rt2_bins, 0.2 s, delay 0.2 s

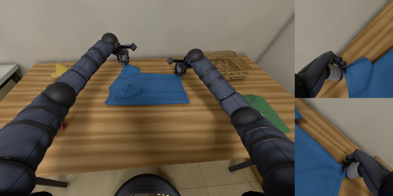R 710 -187 26, 5 -1 -100, 100 7 5, 0, tips 14 49 120, 21 58 126, 3 57 126, -13 50 122, -28 51 109. L 770 134 63, 4 0 -100, -99 16 -4, 0, tips 16 -49 120, 23 -59 126, 4 -55 124, -12 -50 122, -27 -51 109. Base. Head 0 50. Camera 127 0 498, 64 0 -77, 0 -100 0

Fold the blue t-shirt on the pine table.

0 123 127 132 129 124 128 254 128 128 128 128 128 128 128 128 128 128 127 128 128 128 128 111 127 141 128 124 131 255 128 128 128 128 128 128 128 128 128 128 128 128 128 128 128 128 128 128 128 128
